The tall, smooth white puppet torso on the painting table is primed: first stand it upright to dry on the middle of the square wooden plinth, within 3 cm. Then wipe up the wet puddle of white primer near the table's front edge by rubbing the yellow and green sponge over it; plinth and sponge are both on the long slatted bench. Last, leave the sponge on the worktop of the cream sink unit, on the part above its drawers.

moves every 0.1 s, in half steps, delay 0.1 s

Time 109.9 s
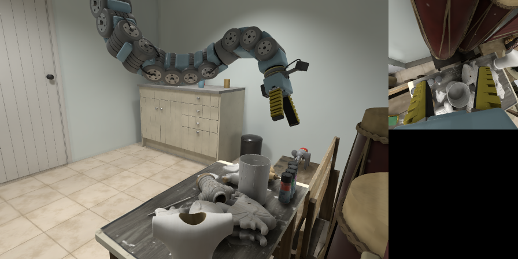C516 R566539408514585450433471432092e513499474

hold
B500498501
B500491503
B500482506
B500472510
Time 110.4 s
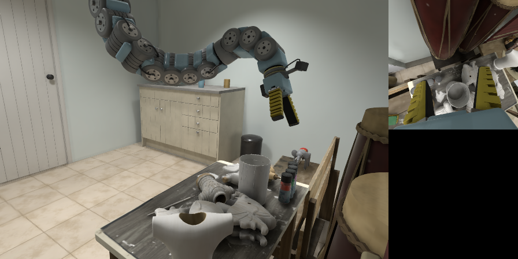C516 R565539407514585450433471431092e512499473

B500464513
B499457516
B498451518
B498444520
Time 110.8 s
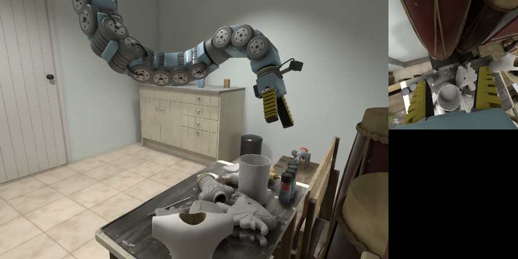C516 R558539401517585451436471429092e504499465

B497440521
B495436523
B494434524
B493433524
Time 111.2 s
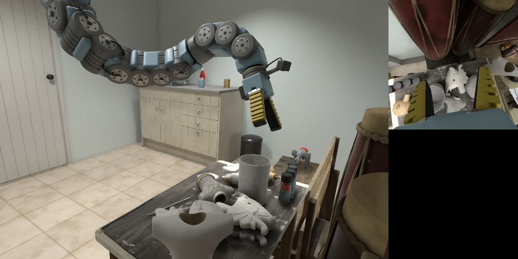C516 R547539391520585452441471424092e489499452

B491434524
B490435524
B490438523
B489442521
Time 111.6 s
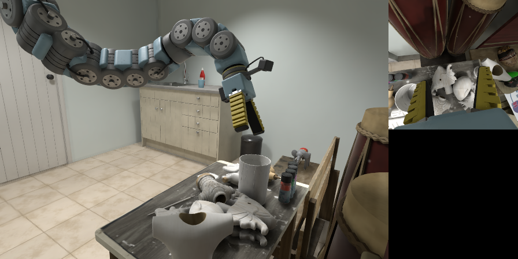C516 R533539380523585454447471420092e471499436

B489446519
B490452517
B490459515
B491467513
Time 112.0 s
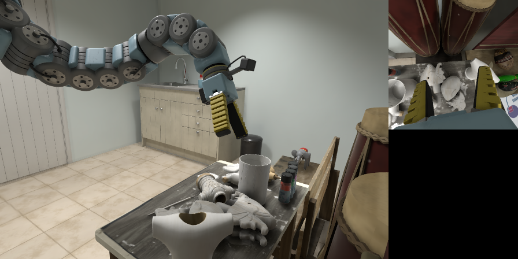C516 R522539371526585455452471417092e456499424

B493475510
B496483506
B498492503
hold
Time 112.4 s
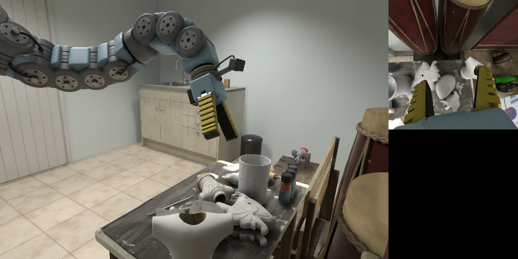C516 R516539368527585456454471416092e448499417

hold
hold
hold
hold
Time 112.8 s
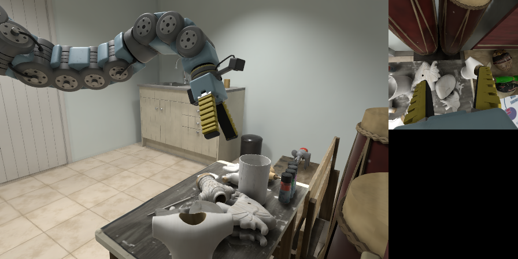C516 R517539369527585456454471416092e448499417

R496500495502498501500
R490498486504494501500
R480498472508486503500
R473500461509480504500
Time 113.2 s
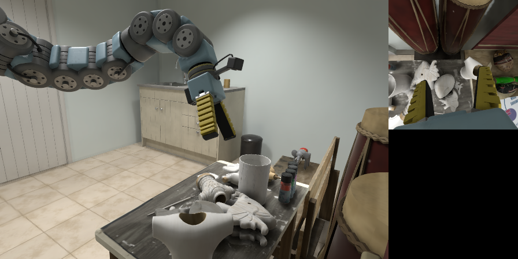C516 R515538366529587459457473414092e447499417

R465504451514476504500
R458512444517472504500
R456520440517470504500
R456522440517472504500
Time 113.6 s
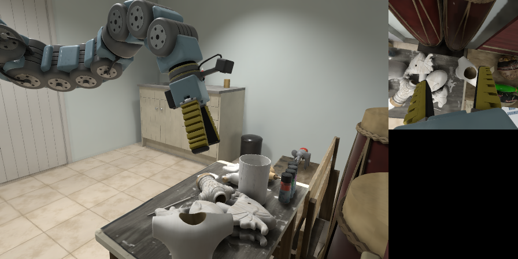C516 R506540355533591475476482404092e444497408

R458530439517470504500
R459536442518470502500e488532409
R460538448516474501500e485532414
R467532455512478500500e484516430
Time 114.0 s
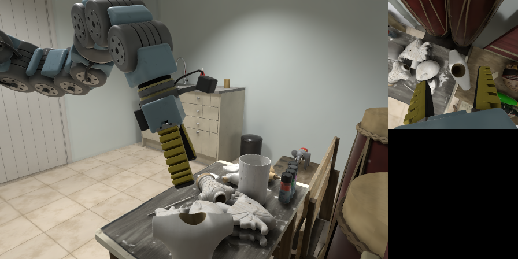C516 R497547342535593494499494400092e441501391

R478526471509484501500e487512451
R488514482504492501500e492510468
R494506491503496499500
hold
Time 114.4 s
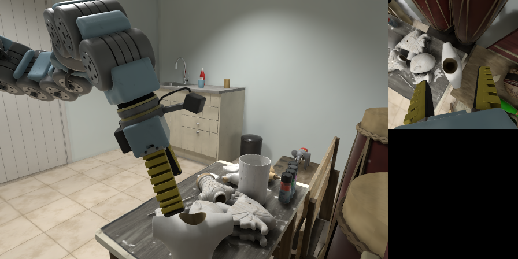C516 R493552336535594503509500400092e438504380

hold
hold
hold
R503510502500498500500
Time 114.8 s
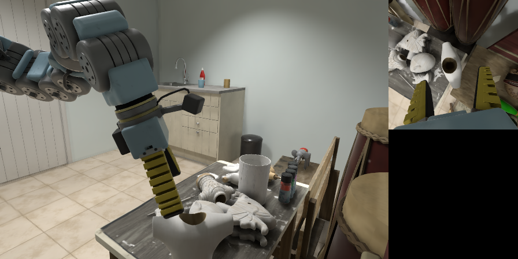C516 R493552336535594503509500400092e438504379

R508520505500496500500
R514536507500492500500
R521550509500488500500
R522558507500490500500
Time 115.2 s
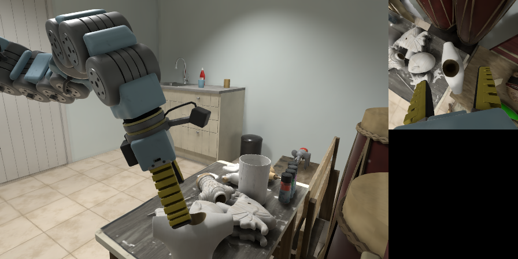C516 R495559337534594505514500401092e438506378

R522560507498492499500
R518550505499496497500
R515538503
R509528501
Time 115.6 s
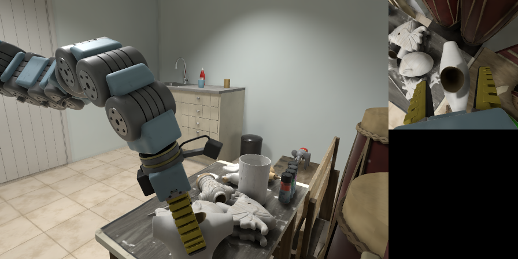C516 R500571338534594507519500402092e437511374

R506518502
R503508499
hold
R500500500
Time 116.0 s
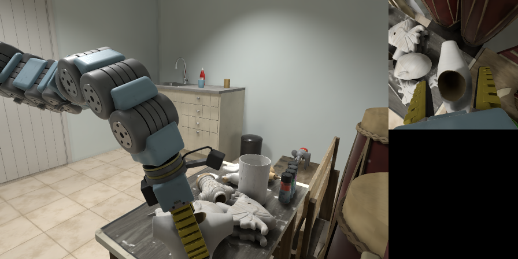C516 R501575339534594507519500402092e437513373

R500500500500500500460
R500500500500500500460
R500500500500500500460
R500500500500500500460
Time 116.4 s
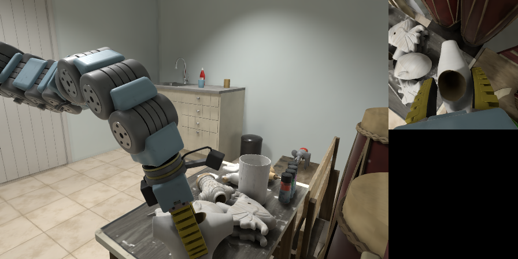C516 R501575339535594507519500402065e437514373

R501500498500500500490
R501500498500500500490
R500500500498500499490
R500500500
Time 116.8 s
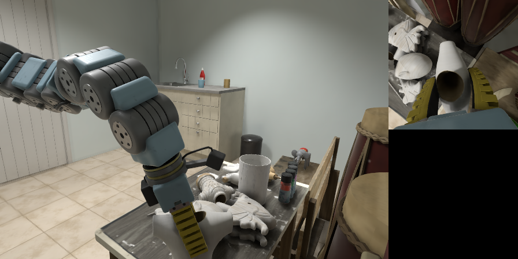C516 R501575339534594508519501402063e437513372

hold
hold
hold
hold
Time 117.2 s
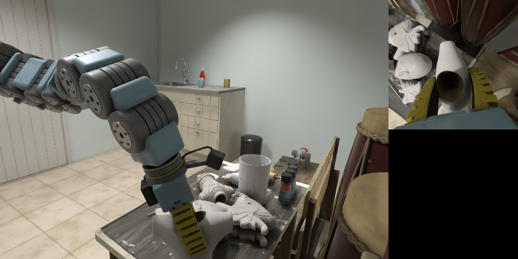C516 R501575339535594507519501402063e437513373

hold
R500490500
R500474500500502500500
R504450501500504500500
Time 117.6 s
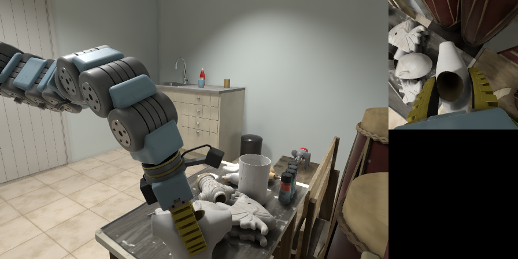C516 R501573339535594507519500402063e437513373

R508428498500508500500
R511414502499514502500
R516406505499518502500
R526402508500524500500
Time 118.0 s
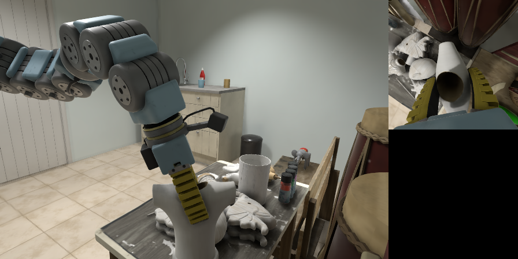C516 R502557339535593504511500401063e440505377

R529406510502530501500e532450516
R529414510500530500500e531458515
R528426509500528500500
R520448506500520500500
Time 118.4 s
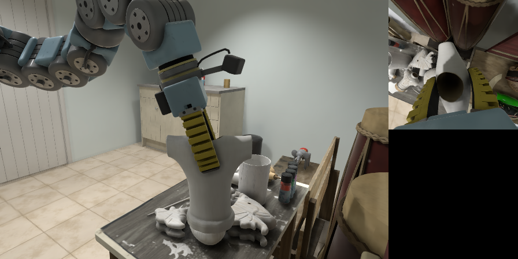C516 R508537341535594496489500401063e446494381

R512466503500512500500
R503484502e509498501
hold
R502498501
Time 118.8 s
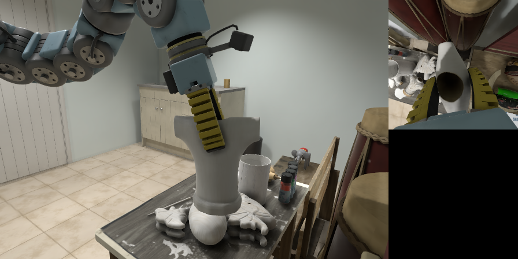C516 R510531342534594494481500402063e448490382

hold
hold
hold
B501501500
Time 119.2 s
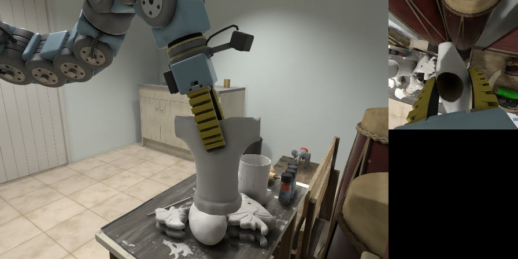C516 R511531342534594494481500402063e449490382

B502505501
B502510502
B504515503
B506519504
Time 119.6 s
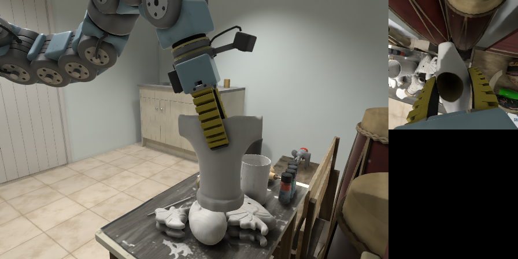C516 R512531345534594494482500402063e450490384

B507524505
B508528506
B510533507
B512537508
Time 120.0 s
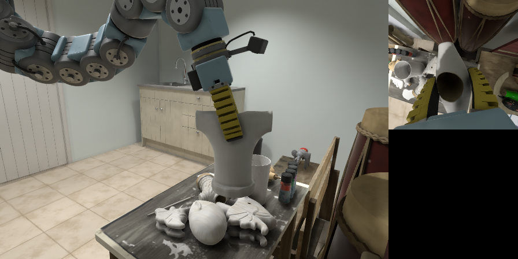C516 R521531358534594494484500401063e457490394

B513541508
B514544509
B515548510
B517552511
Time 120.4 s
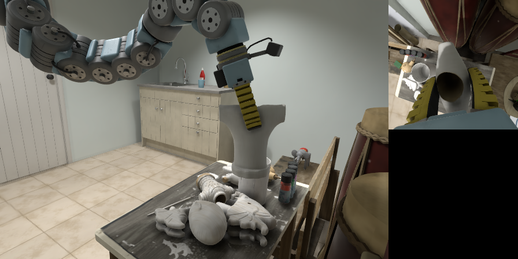C516 R535531378535594495486500401063e469490412

B519554512
B520557512
B522559513
B523561513
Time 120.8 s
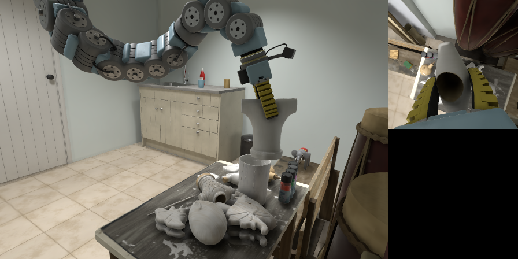C516 R553531406535594496490500401063e486490437

B524563514
B526565514
B527566514
B528566514
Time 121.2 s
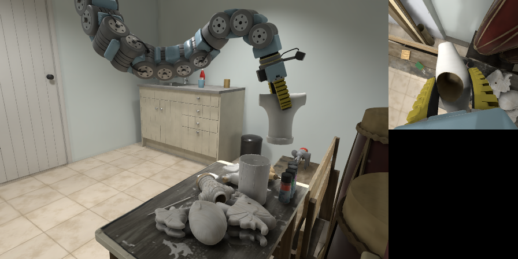C516 R574531438535594498494500400063e505490466

B529566514
B530566515
B530565515
B531565514
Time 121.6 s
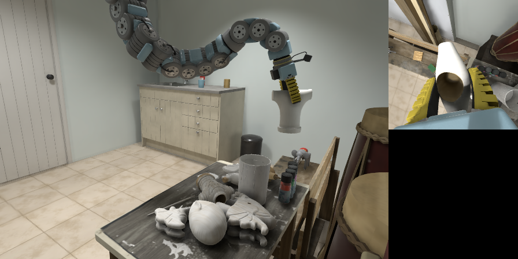C516 R595531472535594500499500400063e525490497

B532564514
B531562514
B531560514
B532558513
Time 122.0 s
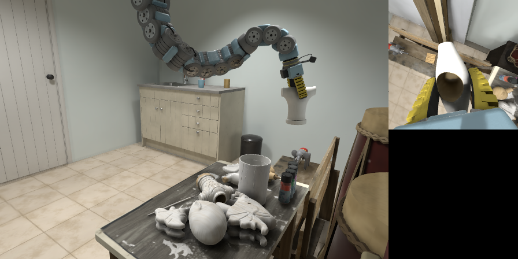C516 R616531506535594501503500400063e544490527

B531556513
B529554512
B529550511
B528547511
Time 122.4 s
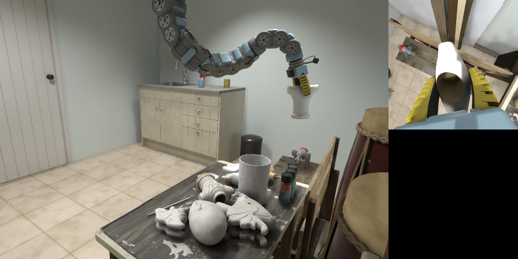C516 R634531536535594502507500400063e562490555

B526544511
B525541510
B523537509
B521533508
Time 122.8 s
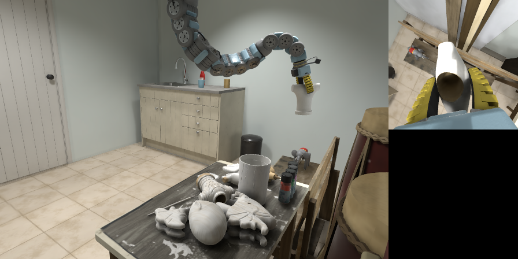C516 R648531559535594504510500401063e576490578

B519529507
B517526506
B514522505
B512517504
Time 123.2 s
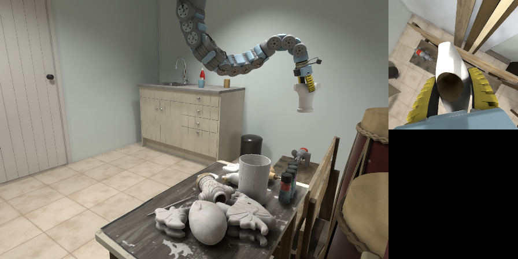C516 R658531575535594504512500401063e586490593

B509513503
B506509502
B503505501
hold
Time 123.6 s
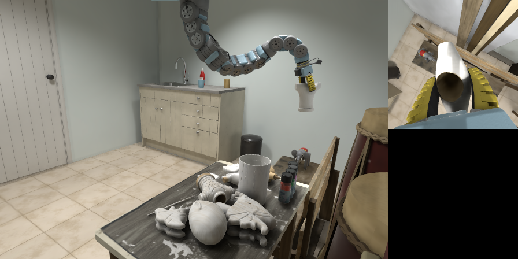C516 R662531582535594505513500401063e590490600

hold
R501498498
hold
hold
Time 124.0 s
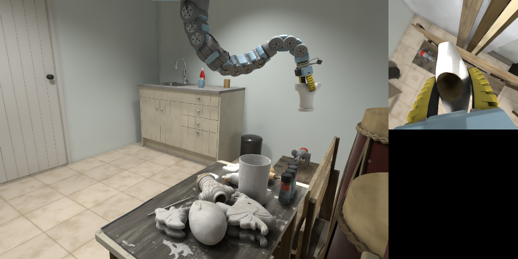C516 R662531582535594505513500401063e590490600

hold
R500500500
R500508500e499508502
R500520500e500520500
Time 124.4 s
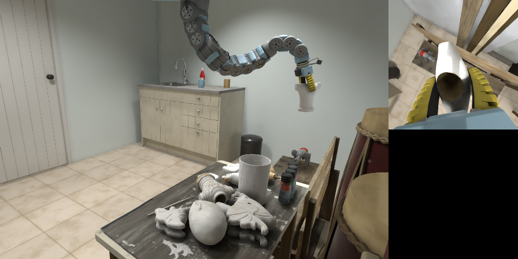C516 R662531582535594505513500401063e590490600

R500530500e500532500
R500538500e500542500
R502546501e500548500
R500556500e498552499
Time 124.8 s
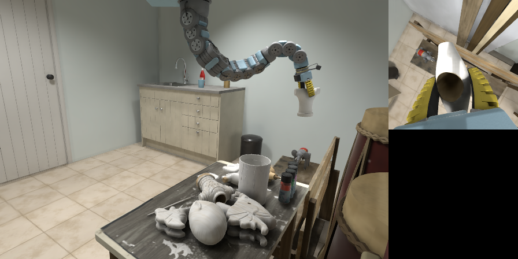C516 R662540582535594505513500401063e590497600

R500552500e498550499
R500546500e500546500
R503540499e500544500
R500542500e500544500
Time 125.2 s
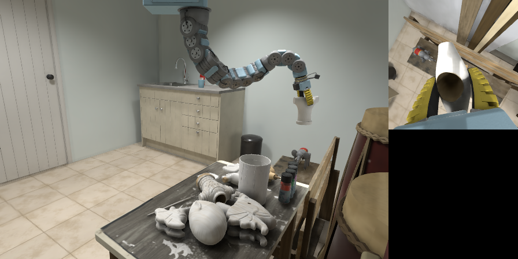C516 R662552582535594505513500401063e590508600

R500542500e500544500
R500542500e500544500
R501542498e500542500
R500542500e500542500
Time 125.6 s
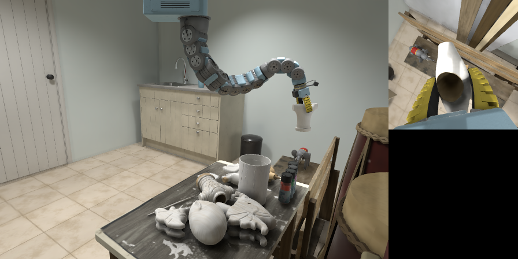C516 R662561582535594505513500401063e590518600

R500542500e500544500
R500540500e500544500
R500538500e500542500
R500532500e503538499
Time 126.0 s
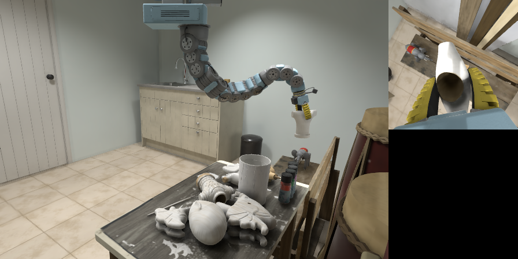C516 R662571582535594505513500401063e590528600

R500522500e504526501
R502510501
R502502501
hold
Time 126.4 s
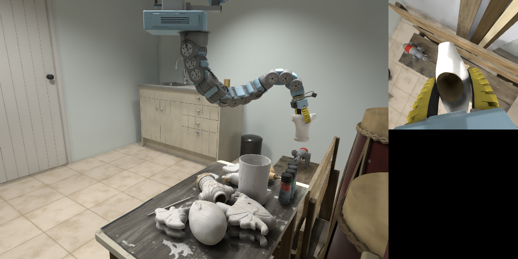C516 R662575582535594505513500401063e591535601

hold
hold
R501500498
R501510498500502500500
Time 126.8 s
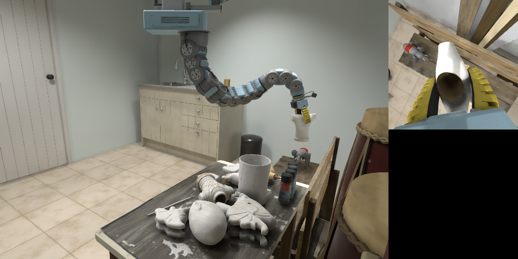C516 R662576582535594505513500401063e590535600

R498524499500504500500
R495546497500508500500
R494568494500514500500
R494588491500516500500
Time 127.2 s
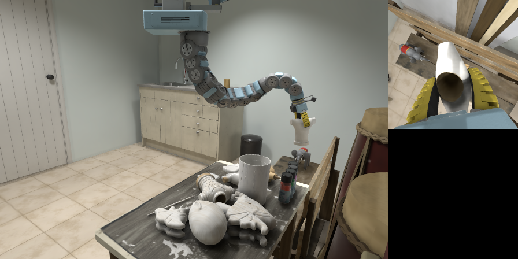C516 R661584581534594503508500400063e589538601

R495598490499518497500
R492604490499520497500
R492604490500520500500
R495600490501520498500
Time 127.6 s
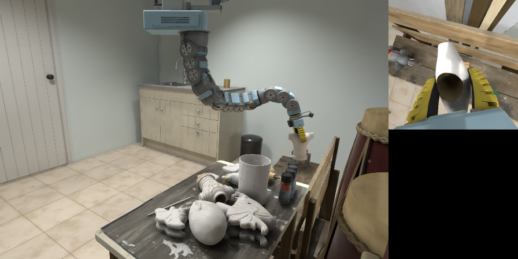C516 R660606579534594498494500400062e585551600

R496598488499520497500
R494592487499518497500
R495580490501516498500
R497554491501512498500
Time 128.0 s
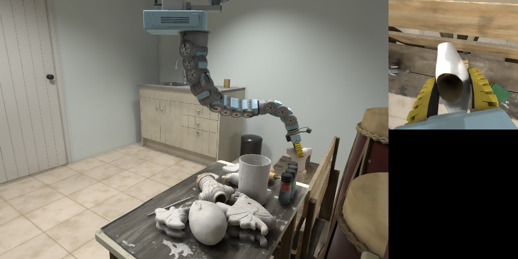C516 R659628576534594492479499402062e583562597

R499538494501508498500
R498538496500506500500
R498546496500506500500
R498552499
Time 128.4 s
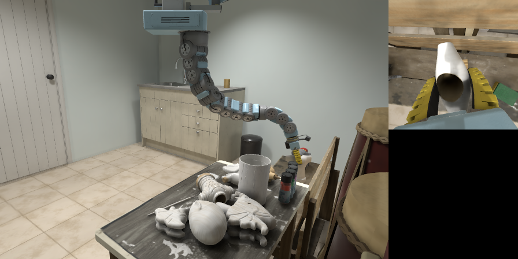C516 R659638575533594490473499404062e582567593

R498552499
R500540500
R503524499
R500518500
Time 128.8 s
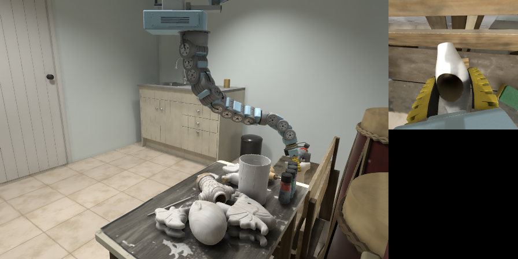C516 R659648575533594490472500404062e583571589

R497514498
R493514500
hold
hold
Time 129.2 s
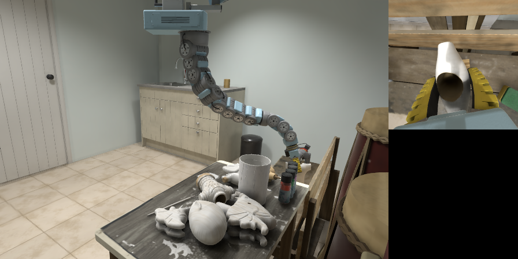C516 R660649574534594491472501404062e583571587

R491516503499500502521
hold
R494508501
hold
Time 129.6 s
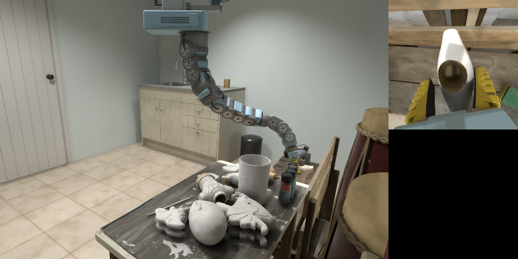C516 R659651575533594490472500404083e583572587

R499492502
R493484503
R488466504
R482444505
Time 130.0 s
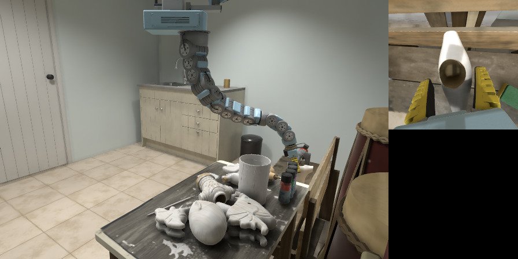C516 R658648575534594491472500404083e582571589

R475434505
R468434501499496502500e475488546
R467448492498492503500
R471472486498490503500
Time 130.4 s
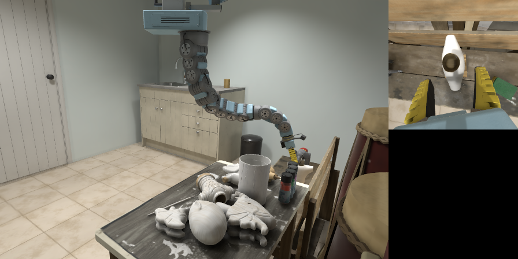C516 R652633575535593492474501403083e576569599

R474492478498486503497
R470500473498482503500
R459506464499478502500
R446514450501472503500
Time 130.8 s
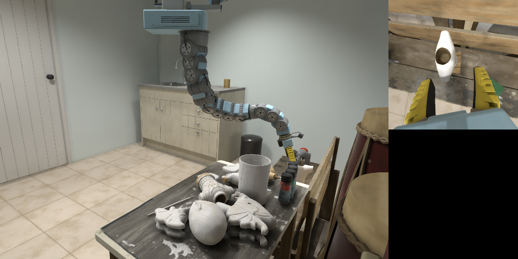C516 R645631570534594495486500401081e572569600

R436524444499466504500e476510470
R432530436499464502500e482500469
R429540441501462503497e483500465
R427548443501462503500e484510456
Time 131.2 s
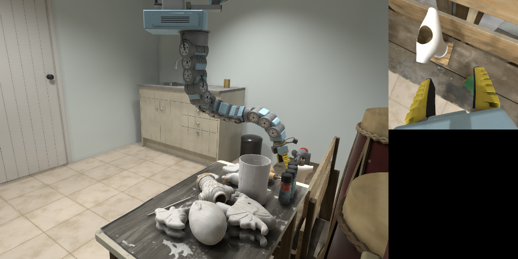C516 R630637557533594504512500401081e567571594

R430552442500464500500e482516450
R428558446500466500500
R432556451500468500500e473536442
R442552453500472500500e482524447
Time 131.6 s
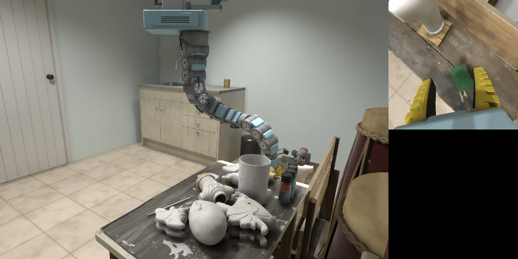C516 R614650545531594513539500408078e562575583

R458542465500478500500e490512457
R473526482500486500500e494508472
R485514490500494500500e495504485
Re499502494
